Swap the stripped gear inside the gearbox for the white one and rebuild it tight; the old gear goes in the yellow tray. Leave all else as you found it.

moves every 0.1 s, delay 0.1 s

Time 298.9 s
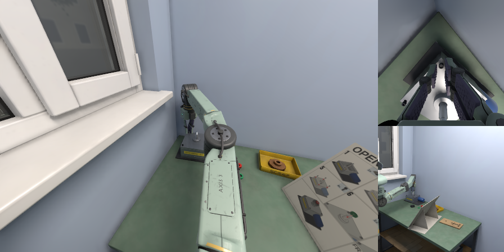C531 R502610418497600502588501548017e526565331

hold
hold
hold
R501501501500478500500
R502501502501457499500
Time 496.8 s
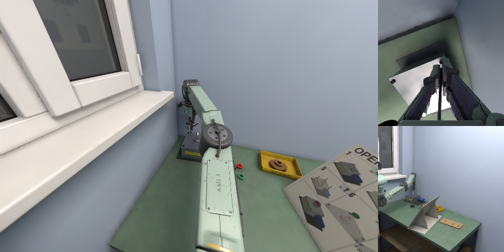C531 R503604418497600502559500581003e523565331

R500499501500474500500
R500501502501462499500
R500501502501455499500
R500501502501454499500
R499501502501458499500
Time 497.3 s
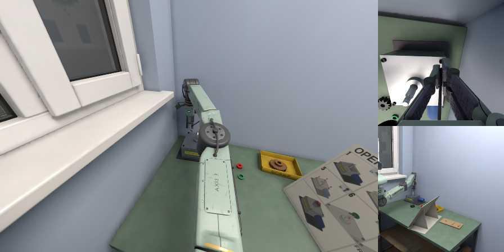C531 R504603419497600502519499598003e520564332

R500501502501468499500
R500501501501477499500
R500500500501488500500
R500500500
hold
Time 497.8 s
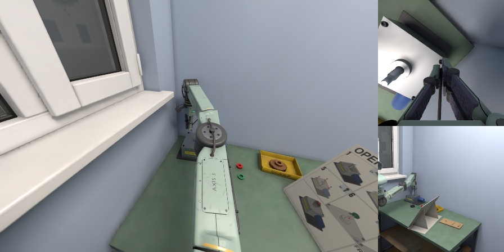C531 R504604420498600502460497592003e519564332

hold
R500501500
R501502500
R501504500
R500504500
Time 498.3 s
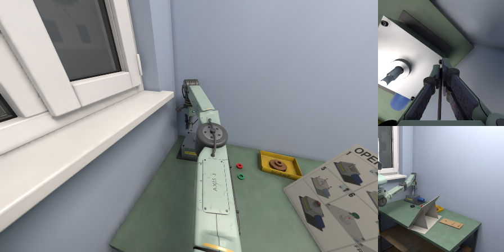C531 R503604420497600502460497592003e519565332

R500504500
R500503500
hold
hold
R499500500500499499500
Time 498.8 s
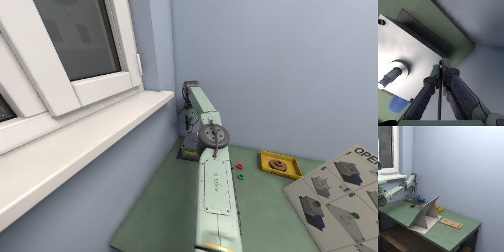C531 R504606420497600502460497592003e521566332

hold
hold
R501499499499513501500
R501499499499526501500
R501500499499532501500
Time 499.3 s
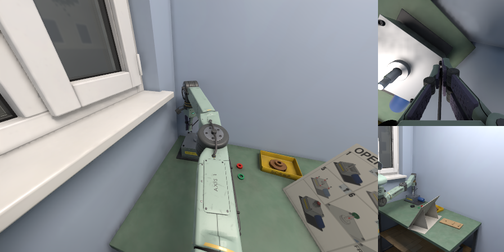C531 R504606420498600502465498594003e520566332

R500500499499529501500
R500500499500519501500
R500500499500508500500
hold
hold
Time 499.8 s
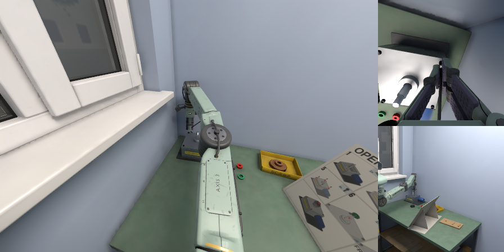C531 R504606419497600502505498600003e522566332

R500500499499519500500
R499500498499539501500
R499500498499548501500
R500500498499546501500
R499500499499529501500
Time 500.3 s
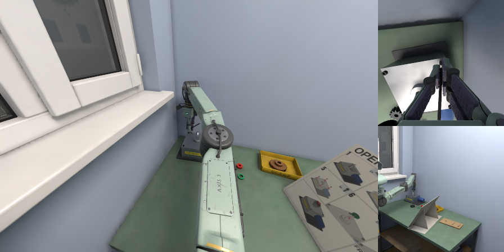C531 R504606419497600502540500592003e524566331

R499500500499512500500
R499500500500502500500
R500500500
hold
hold
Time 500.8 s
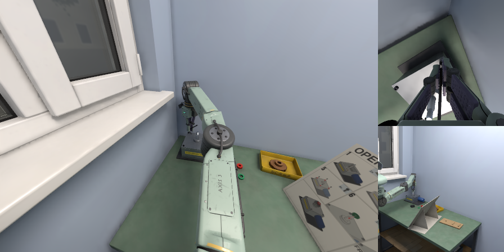C531 R503606418497600502569501573003e524566331

hold
R500500500500492500500
R500500500500486500500
R500500500500489500500
hold
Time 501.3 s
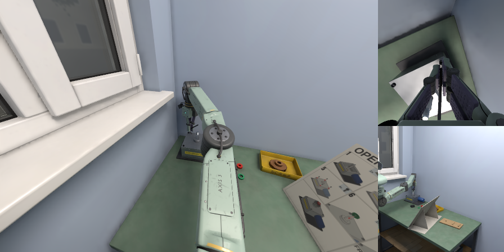C531 R503606418497600502563501577003e524566331

hold
R500497500
R500494500
R500492500500498500500
R500494501500494499500
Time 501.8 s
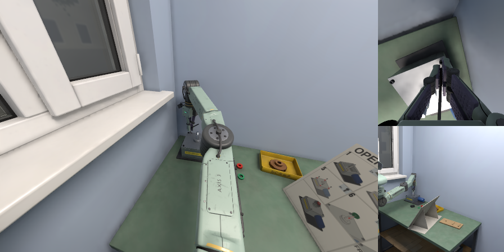C531 R504605418497600502558501581003e523565331

R500497501501485499500
R500499501501474499500
R501500502501463499500
R500501502501456499500
R500501502501454499500
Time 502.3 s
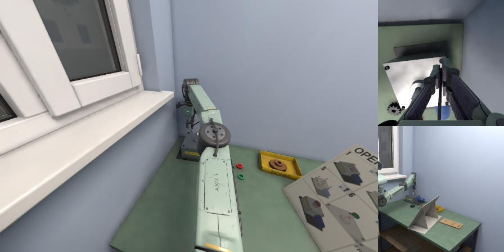C531 R504603419497600502527499596003e520564332

R501501502501459499500
R501501502501468499500
R500501501501477499500
R500501500500488500500
R500500500500496500500
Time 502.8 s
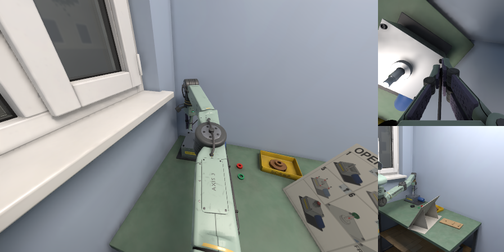C531 R504604420498600502462497593003e518564332

hold
hold
R500501500
R500503500
R500504500
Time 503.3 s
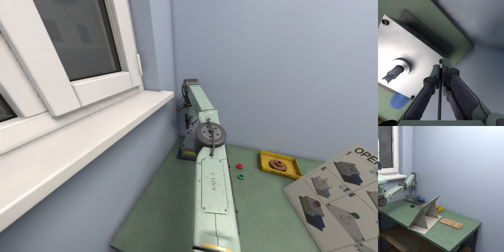C531 R504604420498600502459497591003e518564332

R500504500500500501500
R500503500
R501503500
hold
R500501500
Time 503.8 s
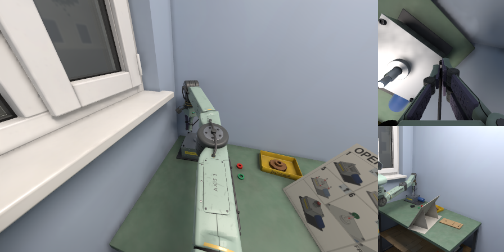C531 R504606420497600502459497591003e520565332

hold
hold
R500500499500512500500
R500500499500525500500
R500500499499531501500
R500500498499530501500
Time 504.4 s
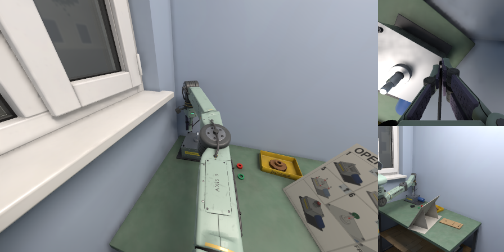C531 R504606420497600502475497597003e522566332

R500500499499519500500
R500500500500507500500
R500500500
hold
hold
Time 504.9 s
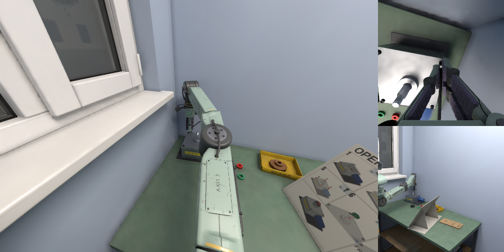C531 R504606419497600502503498600003e523565331

R499500499499520500500
R499500498499541501500
R499500498499549501500
R499500498499546501500
R499500499499530501500
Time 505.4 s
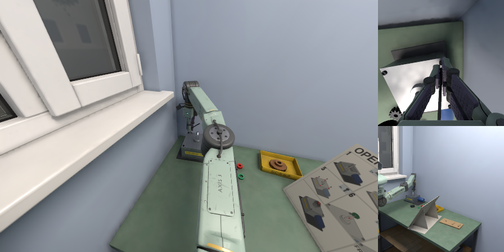C531 R504606419497600502547499588003e524565331

hold
R500500500500502500500
hold
hold
R501500500500493500500
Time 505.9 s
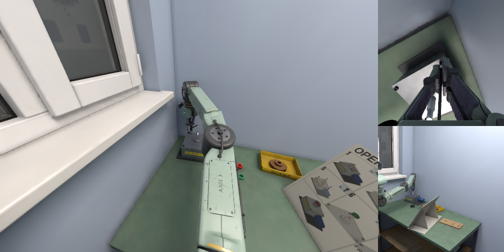C531 R503606418497600502569500572003e525565331

R501500501500486500500
R500500501500489500500
hold
hold
R500496500
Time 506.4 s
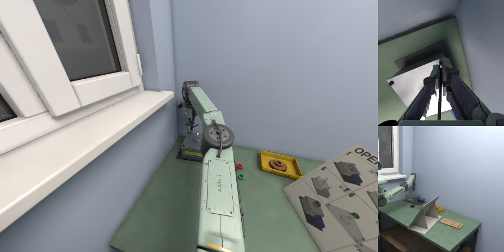C531 R503606419497600502559500581003e524565331

R500492499
R500488498
R501487497
R501484492500499500500
R502482487501498501500
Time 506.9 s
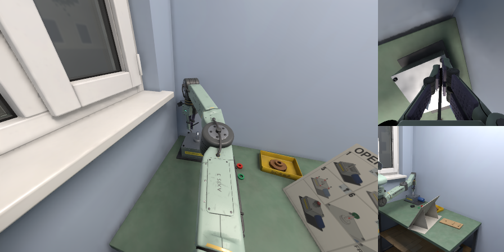C531 R503603418497600502559500581003e523563331

R501484481503495505500
R500488478505492510500e554506484
R499492475507488514500
R498495475507485517500
R496497474507483520500
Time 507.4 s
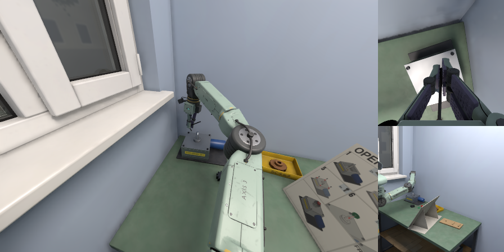C531 R504595410489599508551499586003e545564324

R495500474507482522500
R495503474506481523500
R494505474505481523500
R493509475503482522500
R493513478502484519500
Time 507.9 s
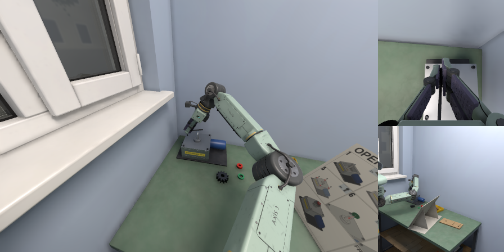C531 R501595395448585510519500598003e566580313

R493517485500489513500
R494517491500494507500
R496511495
hold
hold
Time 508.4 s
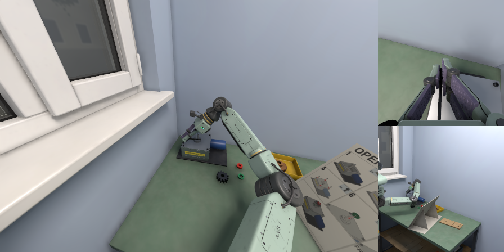C531 R498602387431572502503500600003e570595309

hold
R500503501
R501504501
R501505501
R501505500
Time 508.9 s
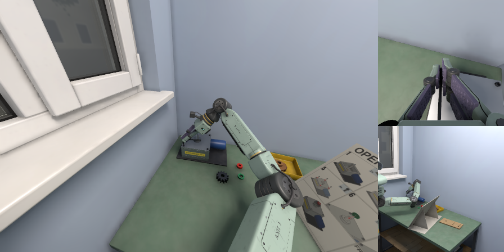C531 R498603388431573502503500600003e570595309

R500505500
R500504500
R500502500
hold
hold
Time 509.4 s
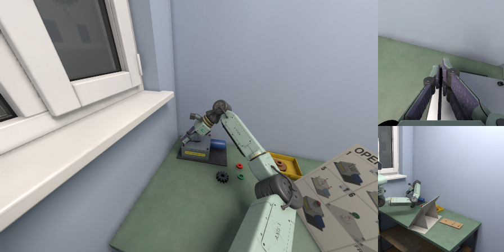C531 R498605387431572502503500600003e570597309

hold
R502501500500500504500
R503502500500500508510
R502502500500500507507
hold
hold
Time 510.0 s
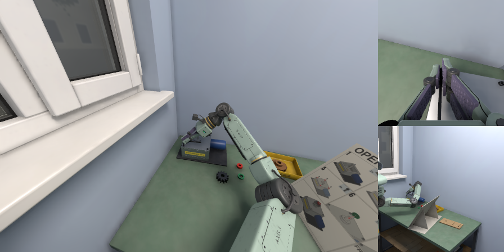C531 R499605387426567502503500600003e570601308

hold
R500500500
R500500500500500499500
R500500500500500494500
R499500500500501488500
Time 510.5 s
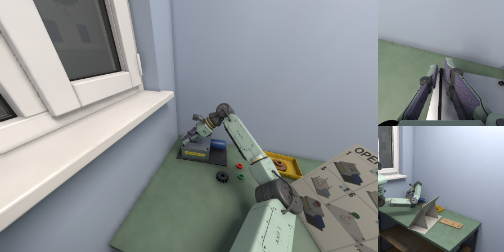C531 R499605388426567502503500600013e570600308

R498499500500501482500
R498500500499501476500
R499502500499501473500
R499502501499502472500
R499501501499502475500
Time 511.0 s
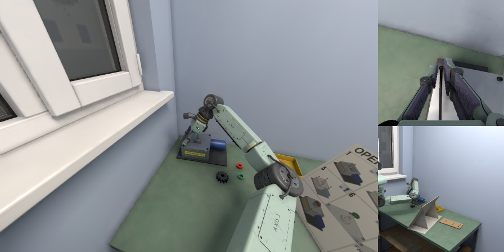C531 R498606387452588501504501600013e567585313

R500500500499501479500
R501500500499500484500
R500500500500500489500
R499500500500500494500
hold
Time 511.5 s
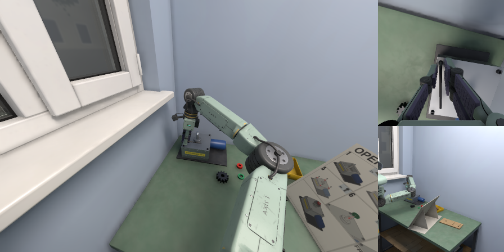C531 R498606388485599501506500600013e559572318

hold
R500500500500500500487
hold
hold
hold
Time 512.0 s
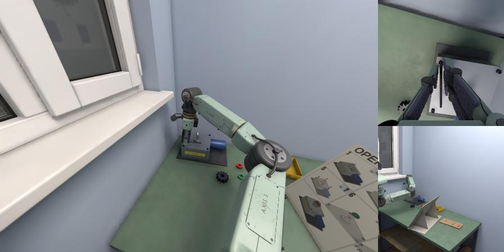C531 R498606388487599500506500600007e558571318

hold
hold
hold
hold
R498500500500500493500e491488504
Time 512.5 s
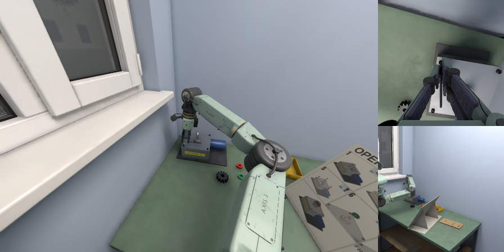C531 R498606388487599500506500600004e558571318

R496499500499504487500e483474505
R497499499499523489500e486475503
R498500498499542496500
R499500498500552500500
R498500498500554500500
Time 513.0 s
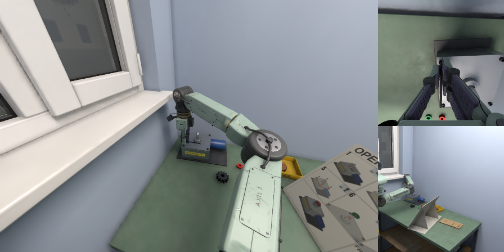C531 R497606387500600500536500593004e553563319

R498500498500552500500
R498500499501550500500
R498500499500549500500
R497500500500548500500
R497500500500546500500
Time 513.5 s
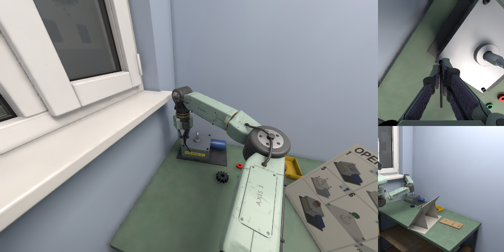C531 R496606386500600500596500529004e553559318

R497500500501544499500
R498500501500541499500e498500501
R498500501500538500500
R498500501500534500500
R499500501500529499500
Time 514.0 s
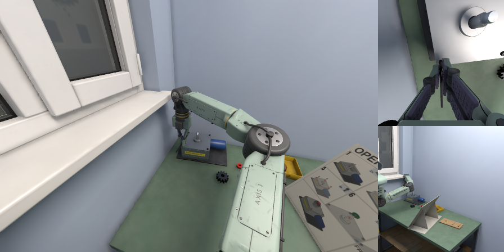C531 R495606386499600500591500458004e552558318

R499500501500518499500
R500500501500509499500
hold
hold
R500500500500492499500
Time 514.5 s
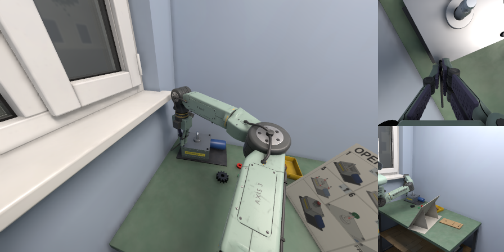C531 R494606387499600500578501438005e552556318

R501500500500483499500
R501500500500485499500
hold
hold
hold
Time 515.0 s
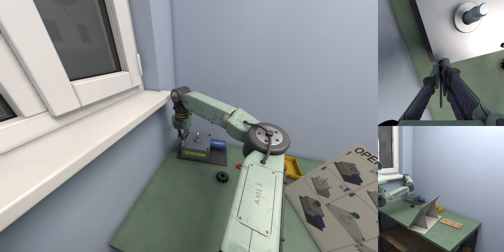C531 R494606386500600500588500452004e552557318

R500497500
R500494500
R501492501
R501491501500498500500
R502489503500489500500
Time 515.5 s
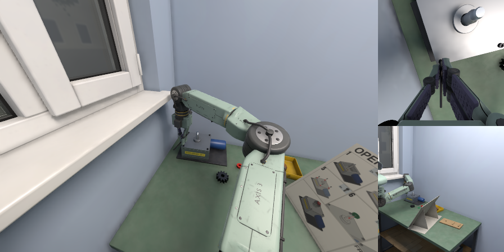C531 R495604387500600500588500452004e552556318

R503486505500477500500
R506484510500464500500
R508484514500455499500
R508486518501451499500
R508488522501448499500
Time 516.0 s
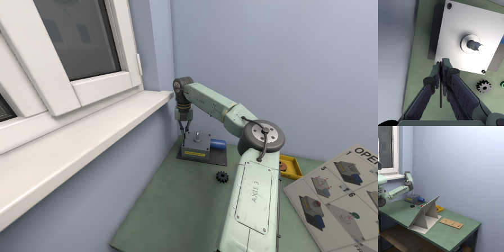C531 R497596391500600500600500507004e549555319

R508492524501447500500
R508496526501446500500
R508500527502447500500
R508502528502447500500
R507505527502448500500
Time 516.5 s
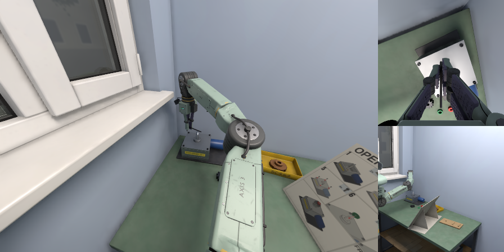C531 R502593404499600502553499585004e540557324

R505509526501451500500
R504515525501466500500
R503520525501483500500
R501521519501494499500
R500518512501498499500
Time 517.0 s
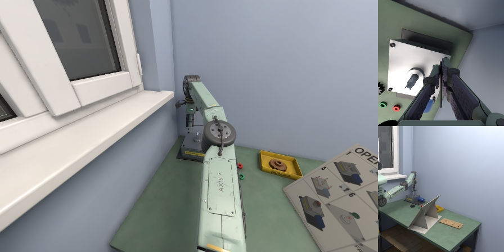C531 R504600417497600501495499600004e524562330

R500510506
R500504502
hold
hold
R500501500
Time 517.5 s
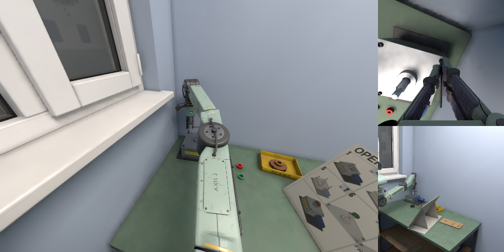C531 R504604419498600502494498600004e521564332

R499503500
R499504500
R500503500
R501503500
R500503500
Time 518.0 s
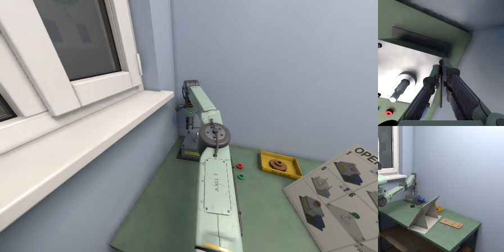C531 R504605419498600502494498600004e521565331

R500503500
hold
hold
R500500499500515500500
R500500499499530501500
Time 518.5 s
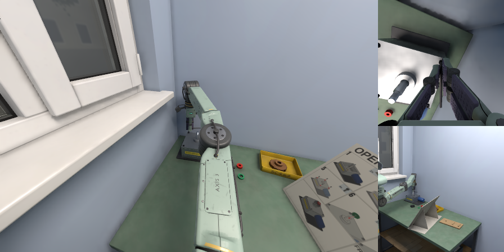C531 R504606419497600502494498600004e522565332

R499500498499536501500
R499500498499534501500
R499500499500531500500
R499500499499529501500
R499500499499526501500
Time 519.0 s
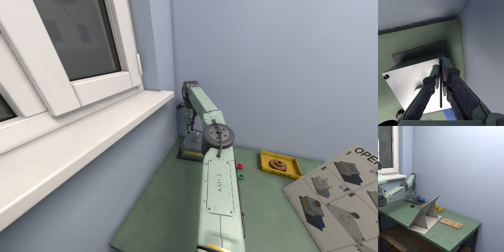C531 R504606419498600502553499585004e524565331

R499500499500521501500
R500500500500513501500
R500500500
hold
hold
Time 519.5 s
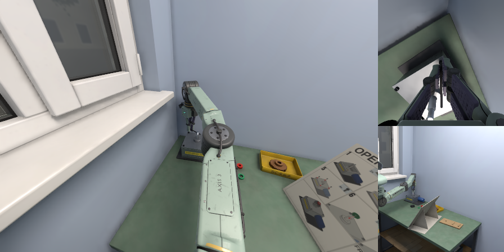C531 R504606418498600502571500570004e524565331

R500500501501494501500
R501500501501487500500
R500500501501489500500
hold
R500500500500499500500
